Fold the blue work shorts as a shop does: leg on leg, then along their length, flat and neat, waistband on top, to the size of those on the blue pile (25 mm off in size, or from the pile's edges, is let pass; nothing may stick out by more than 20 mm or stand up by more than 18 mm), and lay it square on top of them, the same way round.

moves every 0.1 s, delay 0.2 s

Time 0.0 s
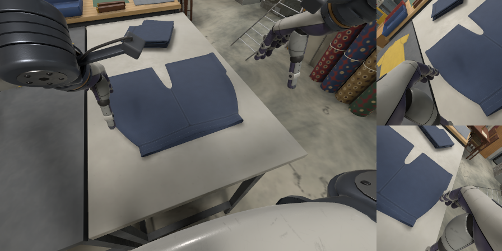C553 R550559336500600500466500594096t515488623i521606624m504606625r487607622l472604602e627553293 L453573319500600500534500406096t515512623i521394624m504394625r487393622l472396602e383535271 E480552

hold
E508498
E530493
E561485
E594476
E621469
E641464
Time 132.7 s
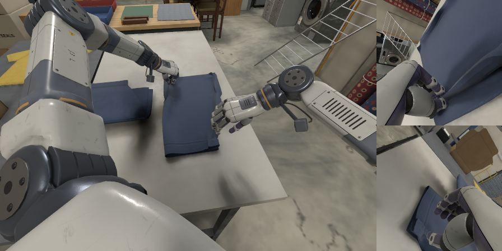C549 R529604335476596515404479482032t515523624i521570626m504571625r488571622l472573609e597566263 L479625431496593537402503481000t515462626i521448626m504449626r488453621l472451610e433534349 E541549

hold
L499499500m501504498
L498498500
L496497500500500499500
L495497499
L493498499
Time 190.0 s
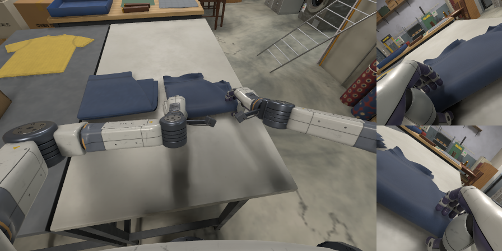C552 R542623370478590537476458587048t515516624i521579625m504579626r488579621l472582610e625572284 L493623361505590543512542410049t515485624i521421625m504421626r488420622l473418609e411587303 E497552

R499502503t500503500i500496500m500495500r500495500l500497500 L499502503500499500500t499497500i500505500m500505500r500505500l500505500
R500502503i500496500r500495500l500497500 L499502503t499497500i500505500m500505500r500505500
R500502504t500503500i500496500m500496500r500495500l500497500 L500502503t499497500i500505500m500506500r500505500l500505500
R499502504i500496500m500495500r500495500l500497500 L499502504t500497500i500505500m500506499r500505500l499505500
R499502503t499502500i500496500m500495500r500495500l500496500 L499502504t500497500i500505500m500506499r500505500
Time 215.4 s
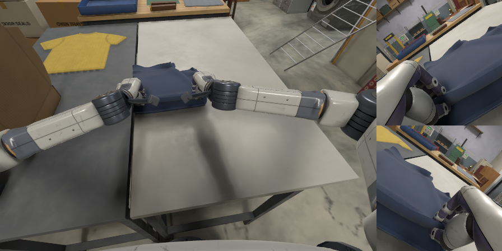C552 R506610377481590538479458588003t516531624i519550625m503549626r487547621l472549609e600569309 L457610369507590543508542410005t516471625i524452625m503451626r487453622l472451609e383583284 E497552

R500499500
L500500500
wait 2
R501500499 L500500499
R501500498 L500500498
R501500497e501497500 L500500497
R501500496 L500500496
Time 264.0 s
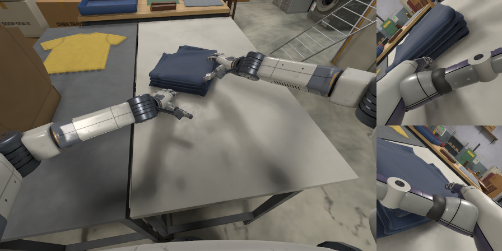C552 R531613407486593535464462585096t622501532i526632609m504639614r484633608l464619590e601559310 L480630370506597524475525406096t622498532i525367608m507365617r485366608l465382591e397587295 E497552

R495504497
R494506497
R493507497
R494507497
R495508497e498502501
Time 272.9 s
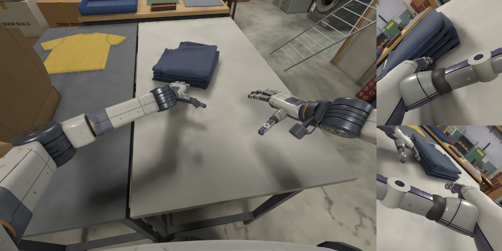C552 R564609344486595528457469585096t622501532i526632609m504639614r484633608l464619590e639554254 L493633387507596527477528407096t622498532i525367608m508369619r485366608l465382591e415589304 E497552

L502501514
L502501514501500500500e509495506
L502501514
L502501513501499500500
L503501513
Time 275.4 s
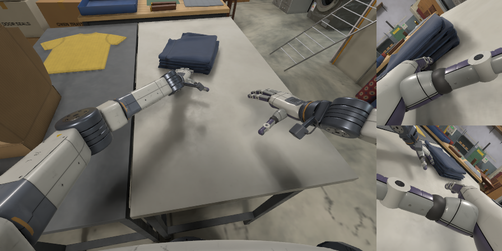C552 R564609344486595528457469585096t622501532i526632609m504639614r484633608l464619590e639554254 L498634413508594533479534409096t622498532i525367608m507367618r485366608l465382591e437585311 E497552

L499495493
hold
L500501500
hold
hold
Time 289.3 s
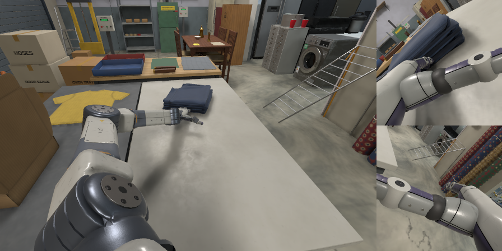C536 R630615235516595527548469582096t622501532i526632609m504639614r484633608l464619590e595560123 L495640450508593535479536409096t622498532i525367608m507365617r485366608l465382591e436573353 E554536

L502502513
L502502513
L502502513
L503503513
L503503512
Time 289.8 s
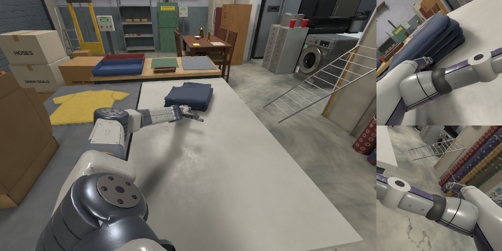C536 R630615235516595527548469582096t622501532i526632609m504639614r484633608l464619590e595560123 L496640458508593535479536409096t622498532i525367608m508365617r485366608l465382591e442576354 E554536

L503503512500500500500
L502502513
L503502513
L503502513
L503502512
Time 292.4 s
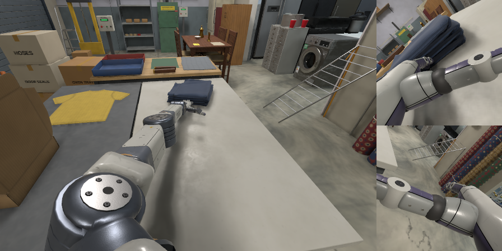C536 R630615235516595527548469582096t622501532i526632609m504639614r484633608l464619590e595560123 L500641474508592538481538410096t622498532i525367608m508364616r485366608l465382591e478583357 E554536

hold
hold
L500496500e481498502
L500498496e463496502
L498503491
L499503489
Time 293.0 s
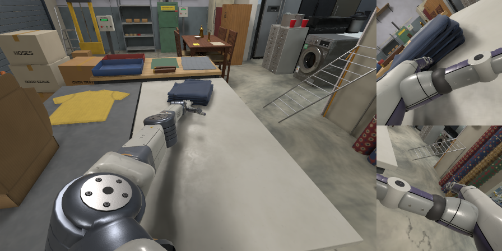C536 R630615235516595527548469582096t622501532i526632609m504639614r484633608l464619590e595560123 L500641474508592537481538410096t622498532i525367608m507364616r485366608l465382591e476583357 E554536

L499498486
L498494479
L495490472499499500500
L494485469499498499500
L495481469500497499500
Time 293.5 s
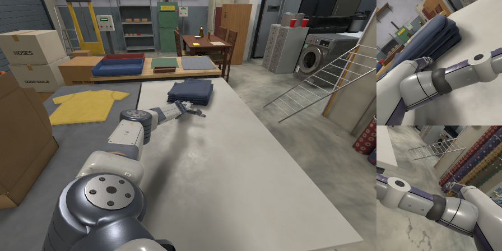C536 R630615235516595527548469582096t622501532i526632609m504639614r484633608l464619590e595560123 L499641469507593537481538409096t622498532i525367608m507364617r485366608l465382591e456579357 E554536

L496479471500497500500
L495478472499498500500
L493478472499498499500
L492478473499497500500
L492478473499496500500
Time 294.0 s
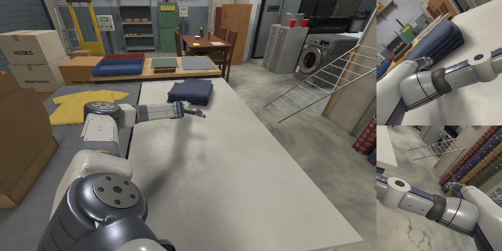C536 R630615235516595527548469582096t622501532i526632609m504639614r484633608l464619590e595560123 L496630452506593537485538409096t622498532i525367608m507364617r485366608l465382591e436569353 E554536

L492477474499495500500
L490477475499495500500
L489477475499495500500
L488476475499494500500
L489477478499494500500
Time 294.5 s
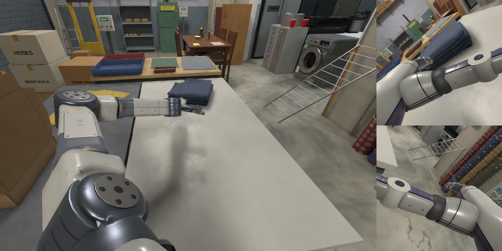C536 R630615235516595527548469582096t622501532i526632609m504639614r484633608l464619590e595560123 L491618437503593538492538408096t622498532i525367608m507364617r485366608l465382591e425559347 E554536

L491481483499496500500
L493487488499497500500
L496494494
hold
hold
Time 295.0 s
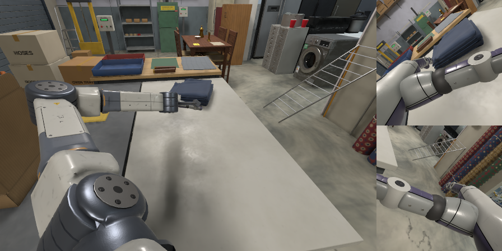C536 R630615235516595527548469582096t622501532i526632609m504639614r484633608l464619590e595560123 L486607427500593538500538407096t622498532i525367608m507364617r485366608l465382591e418551342 E554536

hold
hold
hold
hold
hold
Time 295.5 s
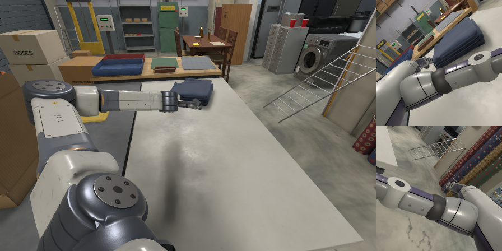C536 R630615235516595527548469582096t622501532i526632609m504639614r484633608l464619590e595560123 L486607426500593537500537407096t622498532i525367608m507364617r485366608l465382591e417550342 E554536

hold
hold
hold
hold
hold
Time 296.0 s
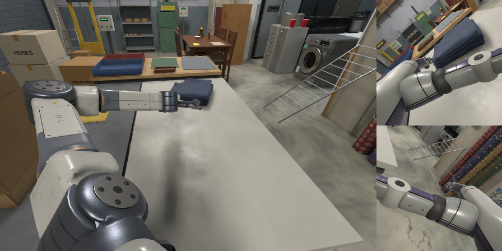C536 R630615235516595527548469582096t622501532i526632609m504639614r484633608l464619590e595560123 L486607426500593537500537407096t622498532i525367608m507364617r485366608l465382591e417551342 E554536

done
